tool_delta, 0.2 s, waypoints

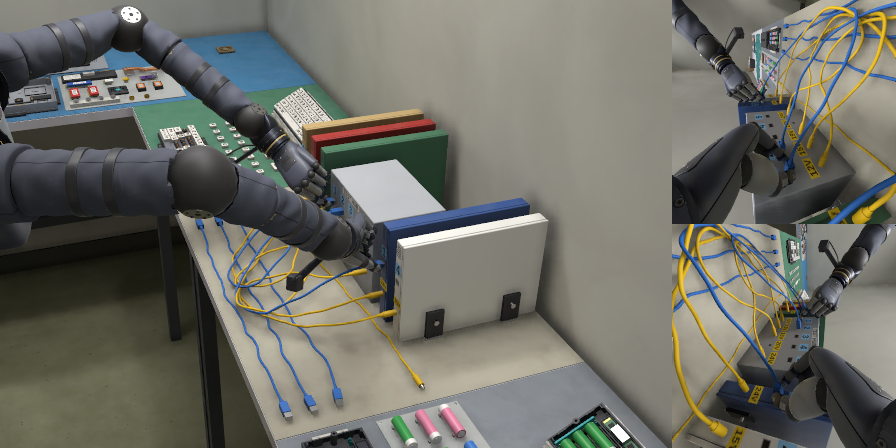R 75 850 1321, 65 70 28, -36 -4 93, 1, tips 17 36 124, 16 58 127, 7 45 62, -10 43 56, -22 42 51. L -17 851 1561, 69 70 18, -25 -1 97, 1, tips 16 -35 125, 16 -58 126, 7 -45 63, -10 -43 56, -22 -42 51. Base. Camera 983, 0 50 86, 100 -1 0

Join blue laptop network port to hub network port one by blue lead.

R492497511499500500499t501525489i504472487m500500500r500499501l500500500 L491504511500499501499t500472488i506528487r500500500l501501501 B500500500
